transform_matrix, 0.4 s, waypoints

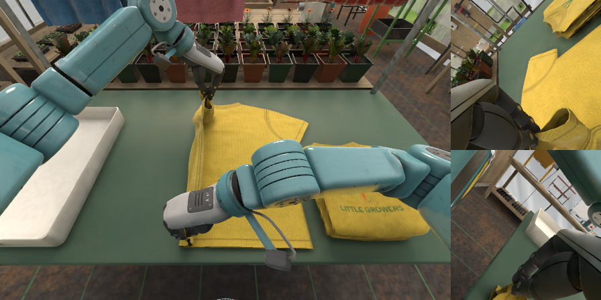R 310 73 68, 0 21 -98, 0 98 21, 0, tips 15 42 125, 21 52 126, 3 46 125. L 652 46 131, 9 9 -99, -28 96 6, 0, tips 12 -42 124, 22 -49 125, 3 -46 124. Base. Head 0 50. Camera 198 0 436, 64 0 -77, 0 -100 0
right matrix: -1.000 -0.003 -0.004 0.310 -0.004 0.977 0.213 0.073 0.004 0.213 -0.977 0.068; gripper: 0.000; thumb: 0.015 0.042 0.125; index: 0.021 0.052 0.126; middle: 0.003 0.046 0.125
left matrix: -0.956 -0.281 0.089 0.652 -0.273 0.958 0.087 0.046 -0.110 0.059 -0.992 0.131; gripper: 0.000; thumb: 0.012 -0.042 0.124; index: 0.022 -0.049 0.125; middle: 0.003 -0.046 0.124
base: 0.000 0.000 0.000
head: 0.000 0.874

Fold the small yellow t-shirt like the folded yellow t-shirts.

right matrix: -1.000 -0.003 -0.002 0.310 -0.004 0.946 0.325 0.053 0.001 0.325 -0.946 0.053; thumb: 0.019 0.077 0.108; index: 0.019 0.029 0.114; middle: 0.006 0.036 0.120
left matrix: -0.950 -0.281 0.136 0.651 -0.259 0.953 0.157 0.003 -0.174 0.114 -0.978 0.096; thumb: 0.019 -0.075 0.108; index: 0.018 -0.027 0.114; middle: 0.005 -0.037 0.119
head: 0.000 0.872
